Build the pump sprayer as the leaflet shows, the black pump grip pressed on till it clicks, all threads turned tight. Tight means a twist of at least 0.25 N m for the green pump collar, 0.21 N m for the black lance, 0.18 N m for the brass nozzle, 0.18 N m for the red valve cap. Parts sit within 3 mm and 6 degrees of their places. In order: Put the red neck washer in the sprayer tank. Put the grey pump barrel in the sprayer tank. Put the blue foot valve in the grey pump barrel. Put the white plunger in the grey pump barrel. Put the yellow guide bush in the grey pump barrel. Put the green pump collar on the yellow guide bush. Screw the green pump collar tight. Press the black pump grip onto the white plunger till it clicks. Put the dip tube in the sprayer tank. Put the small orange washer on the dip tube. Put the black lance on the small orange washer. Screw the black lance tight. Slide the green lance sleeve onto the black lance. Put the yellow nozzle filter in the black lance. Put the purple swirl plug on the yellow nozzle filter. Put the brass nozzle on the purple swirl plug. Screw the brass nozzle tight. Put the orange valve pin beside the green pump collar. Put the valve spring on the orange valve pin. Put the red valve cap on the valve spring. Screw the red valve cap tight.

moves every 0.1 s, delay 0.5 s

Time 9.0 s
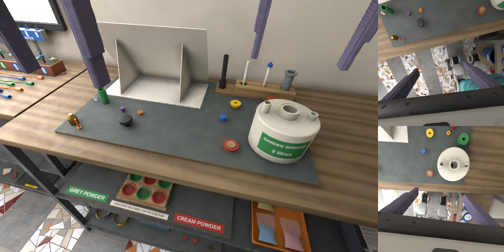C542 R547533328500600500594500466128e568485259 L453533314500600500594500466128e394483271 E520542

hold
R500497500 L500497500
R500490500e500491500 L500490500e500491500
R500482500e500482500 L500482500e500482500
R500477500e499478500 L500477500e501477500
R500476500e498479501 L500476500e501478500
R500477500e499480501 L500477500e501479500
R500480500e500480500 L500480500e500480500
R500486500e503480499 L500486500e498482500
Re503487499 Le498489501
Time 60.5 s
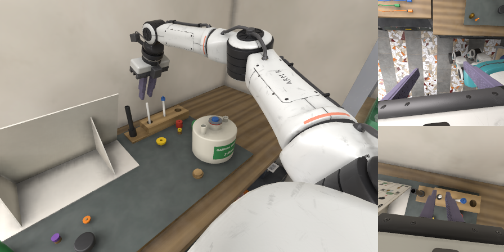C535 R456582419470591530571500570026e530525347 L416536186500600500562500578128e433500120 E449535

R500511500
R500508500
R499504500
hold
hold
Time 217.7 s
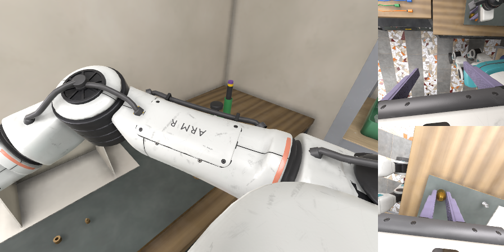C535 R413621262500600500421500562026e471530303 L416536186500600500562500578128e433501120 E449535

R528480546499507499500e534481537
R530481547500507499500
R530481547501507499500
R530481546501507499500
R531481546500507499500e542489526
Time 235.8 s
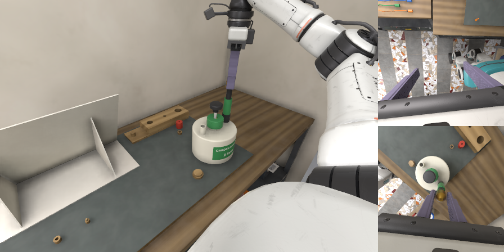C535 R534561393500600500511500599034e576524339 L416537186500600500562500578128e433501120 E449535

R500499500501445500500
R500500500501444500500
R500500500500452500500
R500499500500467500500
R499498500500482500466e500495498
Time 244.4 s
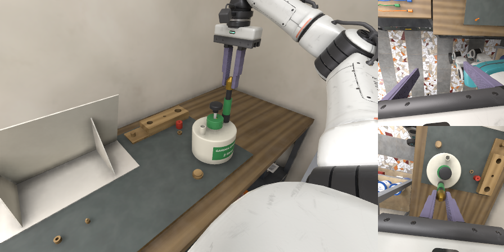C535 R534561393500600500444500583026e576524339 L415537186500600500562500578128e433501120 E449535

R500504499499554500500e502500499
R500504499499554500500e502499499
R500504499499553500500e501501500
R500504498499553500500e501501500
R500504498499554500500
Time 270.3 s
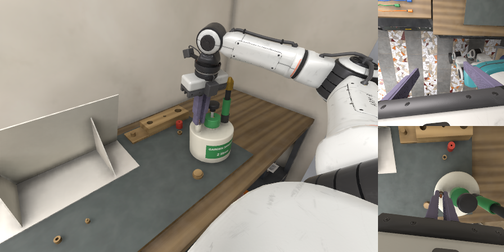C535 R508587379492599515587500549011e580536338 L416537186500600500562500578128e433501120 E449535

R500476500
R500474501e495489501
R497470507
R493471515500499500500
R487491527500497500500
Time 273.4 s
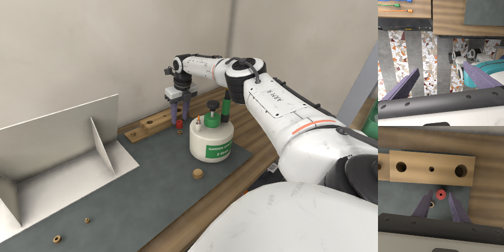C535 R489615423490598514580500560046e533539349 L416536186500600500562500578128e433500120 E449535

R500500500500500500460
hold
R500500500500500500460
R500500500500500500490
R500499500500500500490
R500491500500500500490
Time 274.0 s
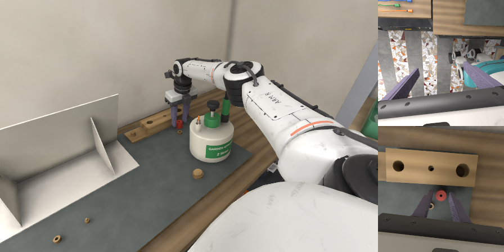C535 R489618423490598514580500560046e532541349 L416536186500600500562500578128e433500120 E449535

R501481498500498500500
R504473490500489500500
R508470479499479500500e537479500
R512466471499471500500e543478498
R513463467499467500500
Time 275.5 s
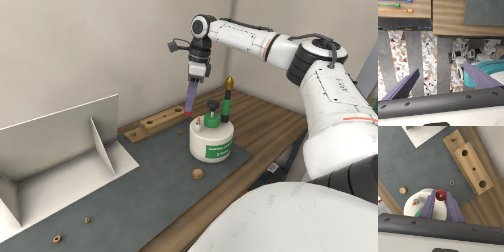C535 R501581393483598499487499599029e566529344 L416536186500600500562500578128e433500120 E449535

R504499492499491500500
hold
hold
hold
R501505501
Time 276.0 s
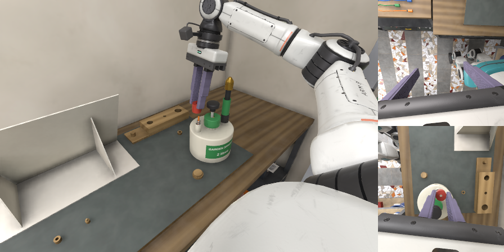C535 R506572379486599491444500583029e572529342 L416537186500600500562500578128e433501120 E449535

R502510502
R502512501
R501512500
R500512500
R499513500
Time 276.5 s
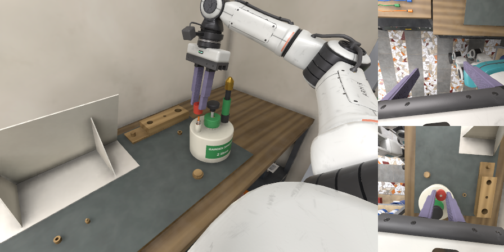C535 R507572378486598489440500580029e573529342 L416537186500600500562500578128e433501120 E449535

R500513500
R500510500
R500507500
R500507500
R500507500
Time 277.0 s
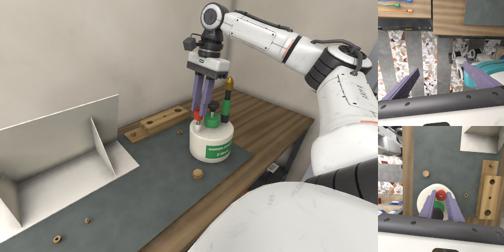C535 R508579378486598489440500580029e574532341 L416537186500600500562500578128e433501120 E449535

R500507500
R500505500
R500503500
R500502500500500500500
hold
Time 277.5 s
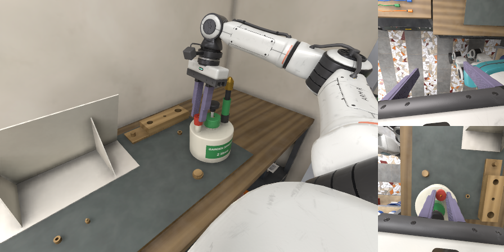C535 R508583378486598489440500580029e575533341 L416537186500600500562500578128e433501120 E449535

hold
R500501500
R500500500500500500510
R500500500500500500508
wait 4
R500500500500497500500
R500500500502482498500
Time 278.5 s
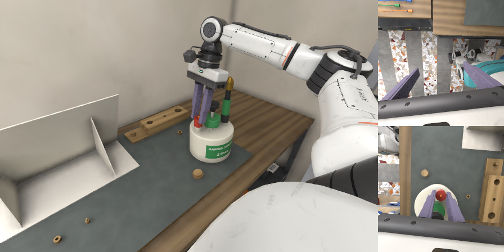C535 R508585378486598489440500580029e575533341 L416537186500600500562500578128e433501120 E449535

R500500500504465496500
R499500500505457496500e488492504
R500500500506456497500
R501500500507456499500
R500501500506456499500
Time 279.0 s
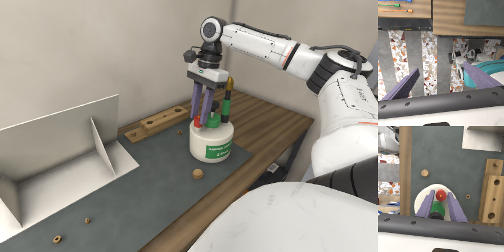C535 R508585378486598489439500579037e575533341 L416537186500600500562500578128e433501120 E449535

R500500501505457500500
R500500501504457501500
R500500500502456501500e504499498
R500500500501458500500
R499500500500467500500
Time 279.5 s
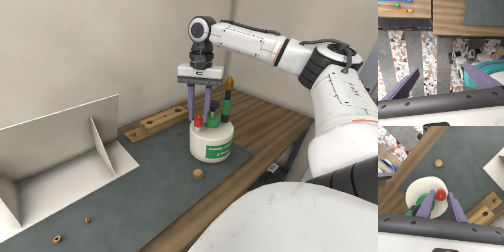C535 R508585378499600494401500516037e571531343 L416537186500600500562500578128e433501120 E449535

R500500500500478500463
R501500500500489500500
hold
hold
hold
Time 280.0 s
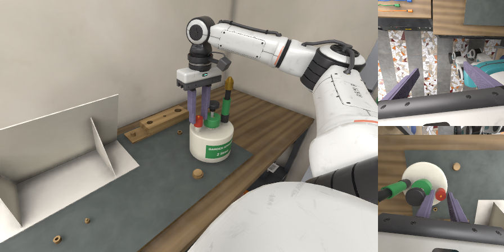C535 R508585379500600500421500439037e572531342 L416536186500600500562500578128e433501120 E449535

hold
hold
hold
R499502500500508500500
R499503500500519500500
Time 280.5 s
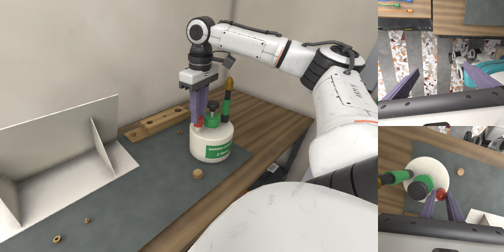C535 R508585379500600500435500424028e572531342 L416536186500600500562500578128e433501120 E449535

R499503500500534500500
R499503500500547500500
R499503500500553500500e503498498
R499503500500554501500
R499503500500555500500
R499503500500555500500
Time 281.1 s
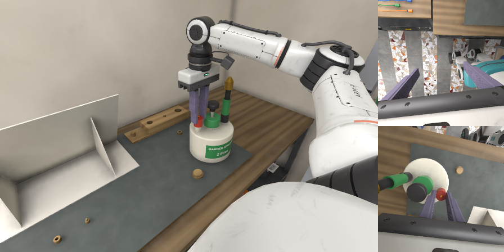C535 R508585379500600500425500433028e572531342 L415537186500600500562500578128e433501120 E449535

R499503500500554501500
R499503500500554501500e502499499
R499503500500555500500
R499503500500555500500
R499503500500555500500
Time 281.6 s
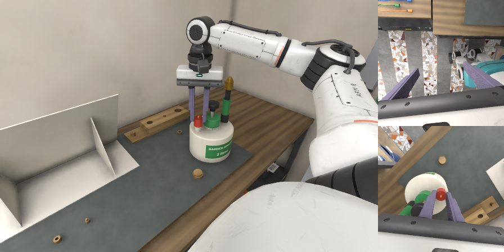C535 R508585379500600500402500521028e572531342 L415536186500600500562500578128e433501120 E449535

R499503500500555500500
R499503500501555500500e501498499
R499503500501554500500
R499502500500554500500
R499502500500555500500
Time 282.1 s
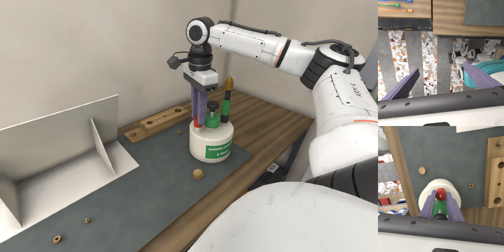C535 R508585379500600500466500594028e572531342 L415537186500600500562500578128e433501120 E449535

R499502500500555500500
R499502500500555500500e501497499
R499502500500555500500
R499502500500554500500
R499502500500554500500
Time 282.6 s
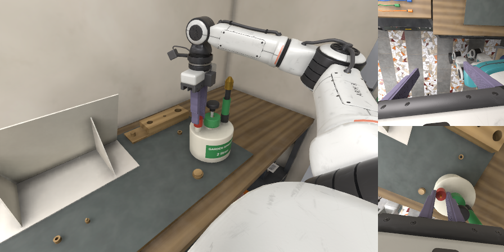C535 R508585379500600500562500579028e572531342 L416536186500600500562500578128e433500120 E449535

R499502500500555500500
R499502500500555500500
R499502500500554500500e499497500
R499502500500554500500
R499502500500555500500
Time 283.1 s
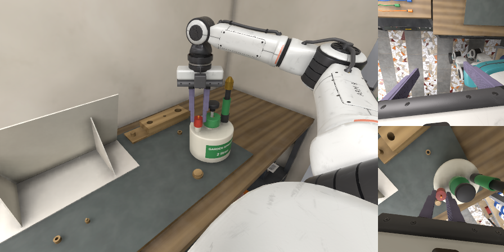C535 R508585379500600500599500489028e572530342 L415536186500600500562500578128e433500120 E449535

R500502500500555500500
R500502500500551500500
R499502500500532500500
R499501500500512500500
hold
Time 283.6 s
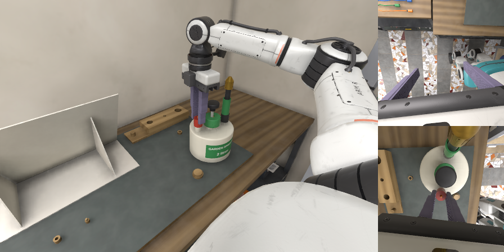C535 R508585379500600500534500406028e572530342 L415536186500600500562500578128e433500120 E449535

hold
R500501500500500500510
R500501500500500500507
hold
hold
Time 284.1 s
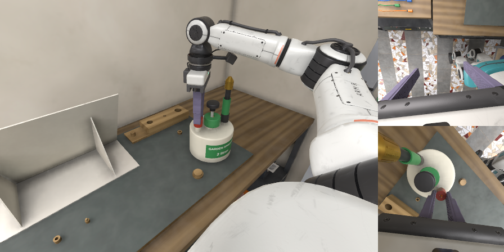C535 R508585379500600500476500403028e572530342 L415536186500600500562500578128e433500120 E449535

R500500500500499500500
R500499500500492500500
R500498500500482500500e501496499
R500498500500468500500
R499499500500455500500
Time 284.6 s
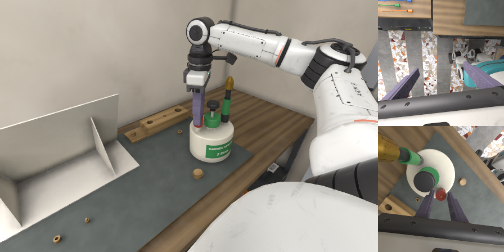C535 R508585379500600500476500403036e572530342 L416536186500600500562500578128e433500120 E449535

R500501500500450500500
R500500500500449500500
R500500500500449500500
R500500500500449500500e499497500
R500500500500449500500
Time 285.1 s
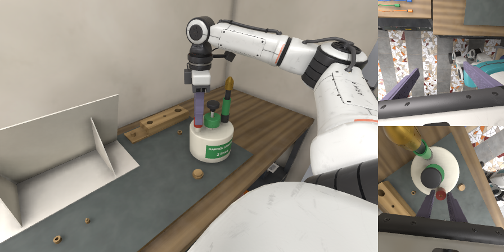C535 R508585379500600500512500401035e572530342 L415537186500600500562500578128e433501120 E449535

R500499500500448500500
R501500500500448500500
R500500500500449500500
R500501500500449499500
R500500500500449499500e499497500
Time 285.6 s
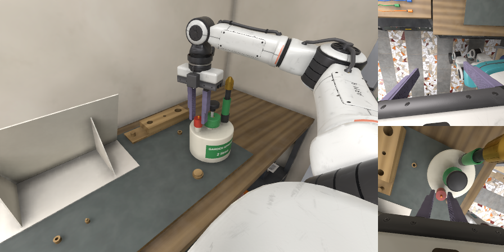C535 R508585379500600500588500453035e572530342 L416536186500600500562500578128e433500120 E449535

R500500500500449500500
R500500500500448500500
R500501500500448500500
R500500500500449500500
R500500500500449500500
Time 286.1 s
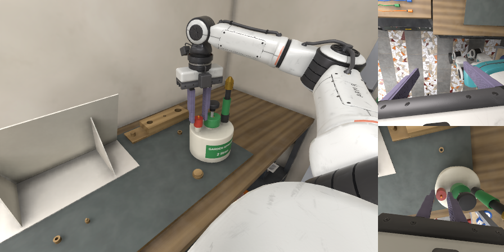C535 R508585379501600500584499554035e572530342 L416536186500600500562500578128e433500120 E449535

R500500500500449500500e501497499
R500500500500449500500
R499499500500449500500
R500500500500448499500
R500500501500448500500
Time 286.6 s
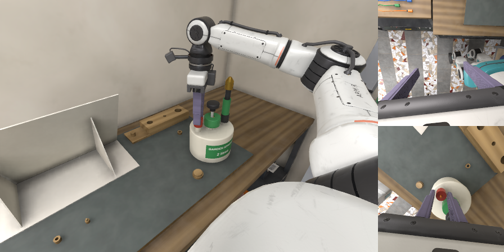C535 R508585378500600500513500599035e572531342 L416536186500600500562500578128e433501120 E449535

R500500500500449500500
R500500500500449500500
R501501500500449500500e501497499
R500500500500451500500
R500499500500462501500
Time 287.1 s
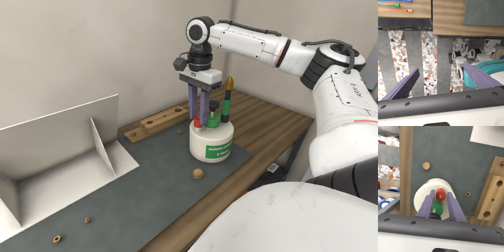C535 R508585379500600500425500567035e572531342 L416536186500600500562500578128e433501120 E449535

R500500500500475500500
R501500500500488500500
R500500500500496500500
hold
R500500500500500500465
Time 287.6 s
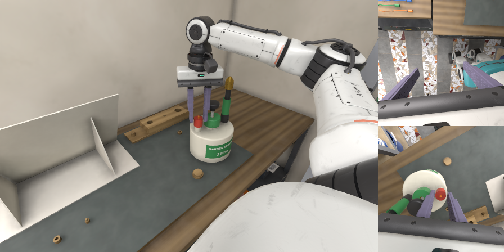C535 R508585379500600500402500481035e572530342 L416536186500600500562500578128e433500120 E449535

hold
hold
hold
hold
hold
R500501499500502500500
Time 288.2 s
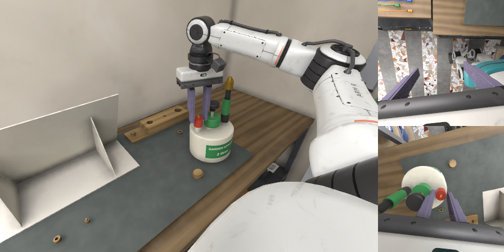C535 R508585379500600500406500465035e572531342 L416536186500600500562500578128e433500120 E449535

R500502500500508500500
R500503500500518500500
R500504500500533500500
R500504500500546500500
R500503500500552500500
R500503500500554500500e501497499
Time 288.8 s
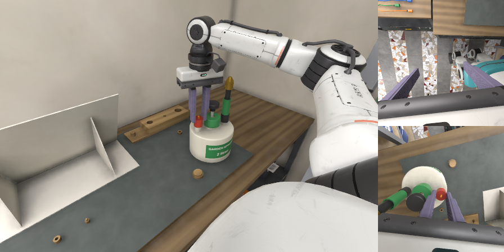C535 R508585379500600500406500467028e572531342 L416536186500600500562500578128e433500120 E449535

R500503500500554500500
R500503500500553500500
R500503500500553500500
R500503500500554500500
R500503500500554500500
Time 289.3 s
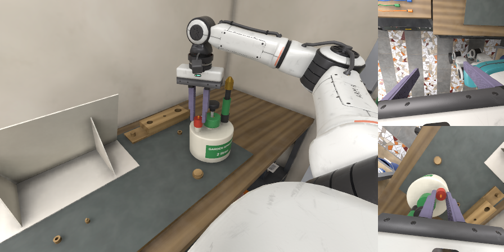C535 R508585379500600500412500548028e572531342 L416536186500600500562500578128e433500120 E449535

R500503500500554500500
R500503500500554500500e501496499
R500503500500554500500
R500503500500553500500
R500503500500553500500
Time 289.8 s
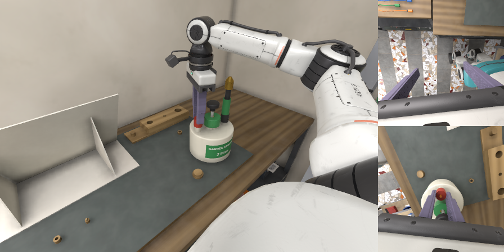C535 R508585379500600500483500598028e572531342 L416536186500600500562500578128e433500120 E449535

R500503500500554500500
R500503500500554500500
R500503500500554500500
R500503500500554500500e501497499
R500502500500553500500
